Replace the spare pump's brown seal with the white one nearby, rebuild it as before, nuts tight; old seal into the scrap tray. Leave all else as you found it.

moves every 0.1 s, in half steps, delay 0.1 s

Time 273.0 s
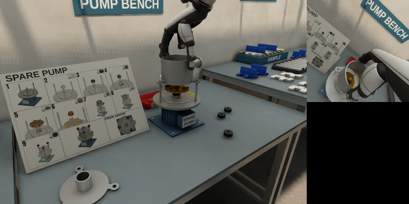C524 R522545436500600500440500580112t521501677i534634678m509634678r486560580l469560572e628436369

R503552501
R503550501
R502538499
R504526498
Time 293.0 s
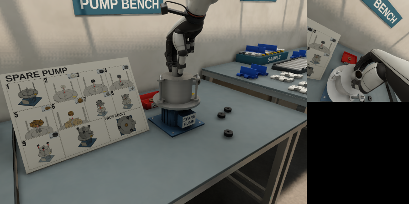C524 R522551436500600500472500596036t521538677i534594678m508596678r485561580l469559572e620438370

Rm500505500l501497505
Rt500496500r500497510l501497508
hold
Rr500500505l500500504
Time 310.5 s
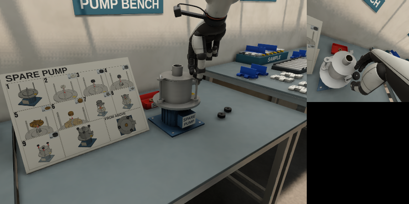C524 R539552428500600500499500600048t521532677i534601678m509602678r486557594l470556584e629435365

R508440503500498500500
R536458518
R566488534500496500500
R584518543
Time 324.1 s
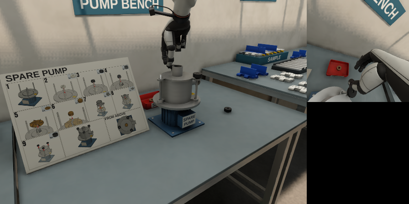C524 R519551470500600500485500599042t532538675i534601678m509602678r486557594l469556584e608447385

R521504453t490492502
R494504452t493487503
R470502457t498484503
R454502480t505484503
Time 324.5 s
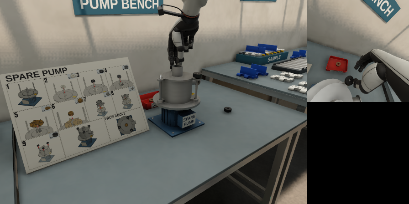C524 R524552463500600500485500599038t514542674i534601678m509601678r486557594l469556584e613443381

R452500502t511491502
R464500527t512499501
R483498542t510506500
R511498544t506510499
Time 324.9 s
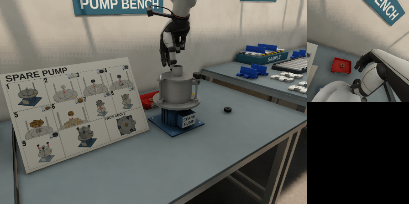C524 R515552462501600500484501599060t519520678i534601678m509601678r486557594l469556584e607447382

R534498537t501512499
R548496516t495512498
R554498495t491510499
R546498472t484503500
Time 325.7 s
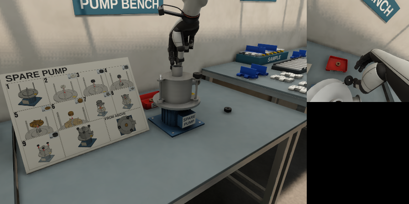C524 R525552463500600500485500599037t515543674i534601678m509601678r486557594l469556584e613443380

R445500503t508490502
R462498530t510498501
R482498549t510504500
R512498550501500502500t506508500
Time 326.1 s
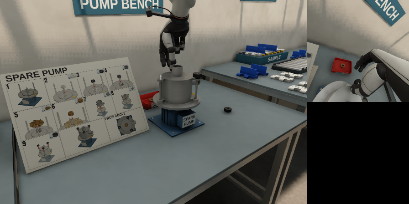C524 R515552462501600500485500599059t518521677i534601678m509601678r486557594l469556584e607447382

R538498539t502512499
R555496515t497510499
R562498494t491509499
R548502467t488501500
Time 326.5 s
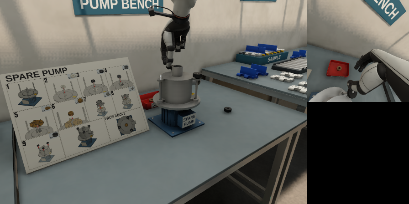C524 R519552470500600500485500599046t534534676i534601678m509601678r486557594l469556584e608447385

R525504447t488493501
R492502444t492489502
R469502451t496486502
R471500461t502489502
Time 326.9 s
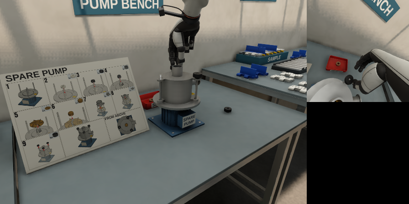C524 R525552463500600500485500599041t515539675i534601678m509601678r486557594l469556584e613443380

R488498468t507493501
R503498479t505497500
Rt504502500
Rt503501500
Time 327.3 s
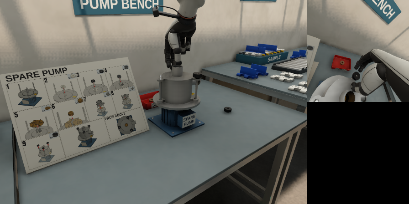C524 R521552456500600501485499599050t518530677i534601678m509601678r486557594l469556584e612443378

Rt503501500
R502498499t503500500
R502490499
R504478498
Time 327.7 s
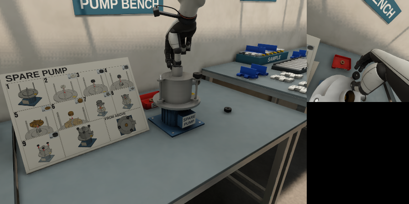C524 R521552456500600500485500599048t521532676i534601678m509601678r486557594l469556584e612443378

R504454498
R506436499500502500500t499500500
R535444503500506500500
R571470503500508500500
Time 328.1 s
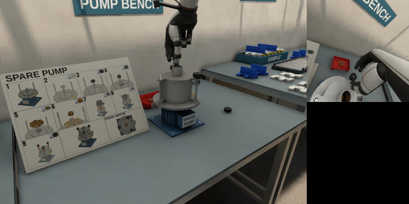C524 R521544456500600500485500599048t522532676i534601678m509601678r486557594l469556584e615441376

R597498503500508500500
R602516503500506500500
R605526503499506498500
R603528504499506498500
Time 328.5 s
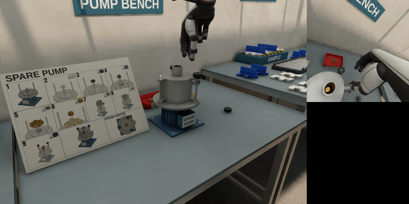C524 R539542456499600500490500600048t522532676i534601678m509601678r486557594l469556584e627437372

R602528503499506498500
R602530503499508498500
R599534502502508499500
R595542502502508499500
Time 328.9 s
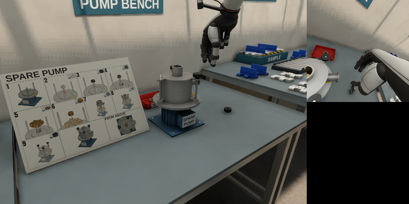C524 R561548457499600500495500600048t522532676i534601678m509601678r486557594l469556584e638434366

R584556503499508498500
R572572502499508498500
R554586500501508497500
R536594500502508499500
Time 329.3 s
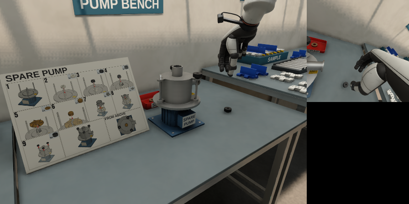C524 R579560458499600500501500600048t522532676i534601678m509601678r486557594l469556584e641434365

R519600502502508499500
R507602501502506499500
R501592497502506499500
R499576498502506499500
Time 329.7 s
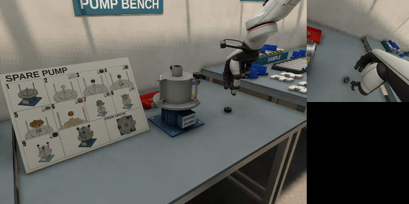C524 R585582459500600500506501600048t522532676i534601678m509601678r486557594l469556584e631437377

R497552499
R497532499
R500514500
hold
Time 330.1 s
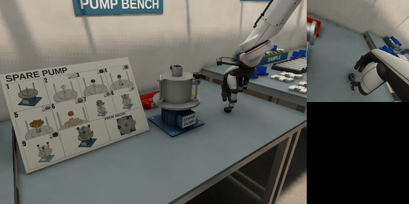C524 R585595458500600500509500600048t522532676i534601678m509601678r486557594l469556584e622441386

hold
hold
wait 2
R500498500500502500500
hold
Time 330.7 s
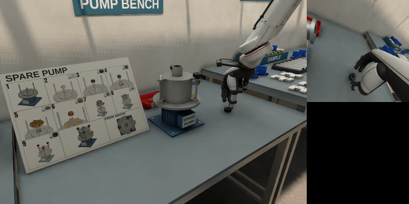C524 R585595458500600500509500600048t522532676i534601678m509601678r486557594l469556584e622442387

hold
hold
R500508500
R501516502
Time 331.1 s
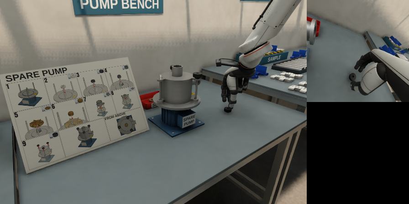C524 R584595459500600500510500600048t522532676i534601678m509601678r486557594l469556584e621442387

R501528502
R501534502
R500532500
R502522499
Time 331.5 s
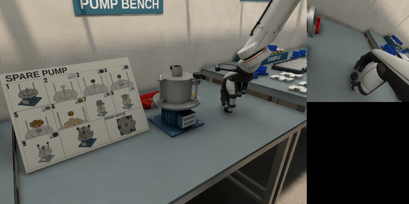C524 R584601459501600500510500600048t522532676i534601678m509601678r486557594l469556584e618445391

R501510497
hold
Rt500505500i500495500m500494500
Rt500510500i500489500m500488500
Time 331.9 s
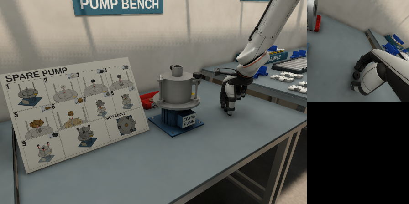C524 R584604459500600500510500600048t521532676i534601678m509601678r486557594l469556584e616446393

Rt500511500i500488500m500488500
Rt500511500i500488500m500487500
R503502501t500511500i500495500m500494500
Rt500506500i500495500m500498500
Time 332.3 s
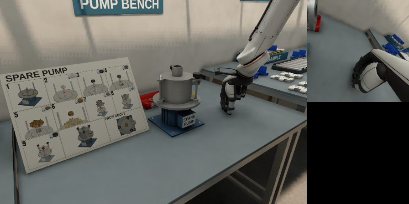C524 R584604459500600500510500600027t521540677i534589678m509588678r486557594l469556584e616446393

Rt500504498i499499499m500497498
Rt501511496i499495498m500493496r500501497l501500498
Rt502518494i498493497m499490495r500500496l501501496
Rt502520495i499493498r500500496
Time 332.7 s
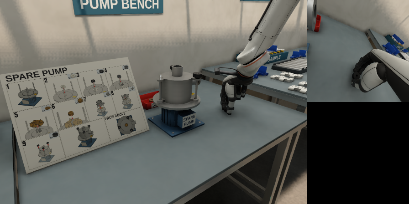C524 R584604459500600500510500600024t521541677i533586678m509586678r486557593l470556584e616446393

Ri499493498m499491497r500500496l501501496
Rr500500496l501501497
Rt501518495i499492498r499500496l500501497
Rr499501496l500501497
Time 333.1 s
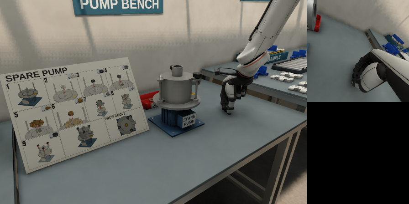C524 R584604459500600500510500600022t522542676i534586677m508586678r486557588l470557579e616446393

hold
R502496499r500501496l500501497
R502486499
R502468499500496500500r500501497l500501497
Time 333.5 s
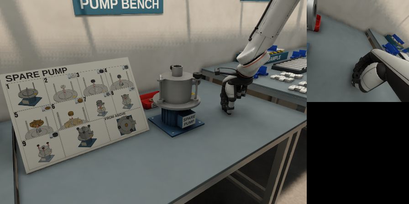C524 R584604459500600500510500600022t521542676i534586678m508586678r486558583l469559575e616446393

R502448499500490500500
R502430499500486500500r500502498
R502414499500480500500
R502406499500476500500
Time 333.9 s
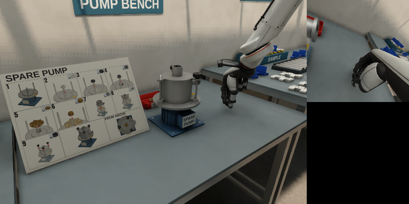C524 R584593459500600500504500600022t521542676i534586678m508586678r486559580l469560573e623441385

R500408500498476501500r499502499
R500416500498478501500
R497422499498480501500
R493428495498480501500
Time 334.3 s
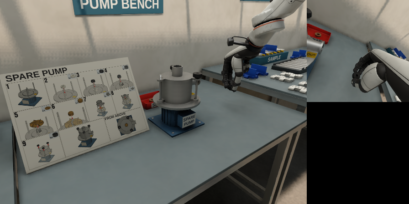C524 R584574459500600501486499599022t521542676i534586678m508586678r486561579l469560572e638435371

R486430494500480500500
R475432490499478498500
R461430484497474499500
R444434477498472501500
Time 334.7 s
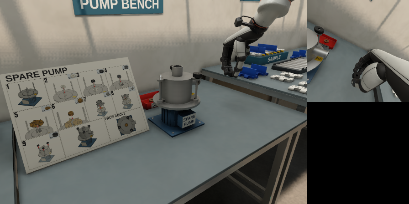C524 R581558457500600501471499596022t521542676i534586678m508586678r485561579l469560572e646433360

R425442471498470501500
R410456463498472501500
R403468459498474501500
R402476460498474501500
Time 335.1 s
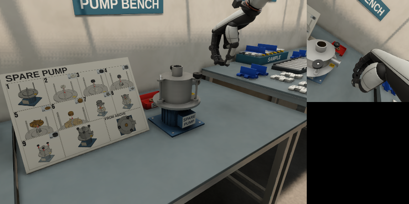C524 R566546451500600501452499588022t521542676i534586678m508586678r485561579l469560572e648433357

R402478460498474501500
R403480459498474501500
R401478458496474502500
R402478460497476504500
